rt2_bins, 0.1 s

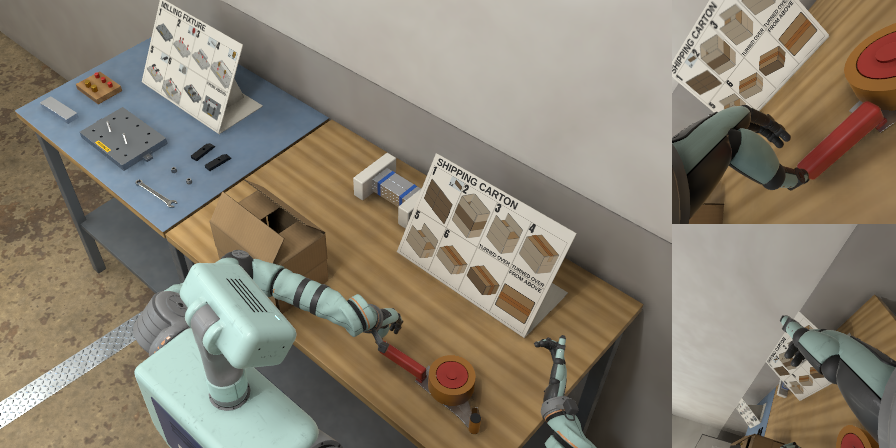R 527 -258 318, 2 96 29, 98 4 -21, 0, tips 54 81 67, 20 68 88, 4 71 93. L 479 74 88, 0 0 -100, -100 -6 0, 40, tips 13 -13 105, 17 -65 105, 3 -66 105. Base. Camera -330 -650 1643, 46 50 -73, 70 -71 -5

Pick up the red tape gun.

0 128 128 128 128 128 128 255 128 128 128 128 128 128 128 128 128 128 128 118 128 128 128 128 128 128 128 128 128 128 128 128 128 128 128 128
